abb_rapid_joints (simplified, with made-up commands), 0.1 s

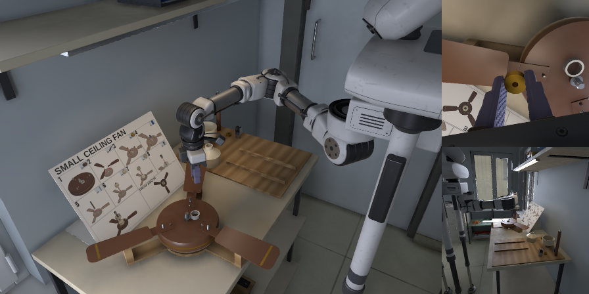R joints 34 97 -85 115 -82 91 -151, 644 177 954, 0 -1 -100, -79 61 -1, 22. Torso joints 636. Base. Camera 102 836 1624, 46 -69 -55, -84 -54 -2
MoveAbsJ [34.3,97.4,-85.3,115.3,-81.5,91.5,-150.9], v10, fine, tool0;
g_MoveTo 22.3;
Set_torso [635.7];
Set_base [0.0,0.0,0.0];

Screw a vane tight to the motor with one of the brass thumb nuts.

MoveAbsJ [29.2,96.8,-86.4,112.5,-82.7,91.1,-155.8], v300, fine, tool0;
g_MoveTo 0.0;
